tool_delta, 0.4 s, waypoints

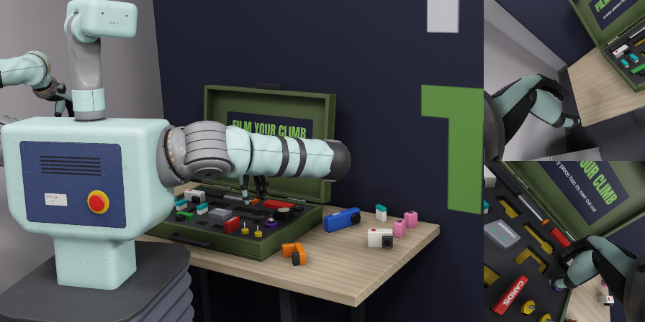R -13 665 1876, 0 100 0, 58 0 81, 43, tips 13 12 105, 18 67 105, 4 67 106. L -502 469 1993, 0 100 0, -33 0 -94, 44, tips 13 -11 105, 18 -68 106, 3 -68 106. Base. Camera 780, -2 29 96, 100 6 0

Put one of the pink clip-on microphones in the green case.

R368558505499500499501t500500500i500500500m500499499 L501500500500500500501t500500500i500500500m500500500 B500500500
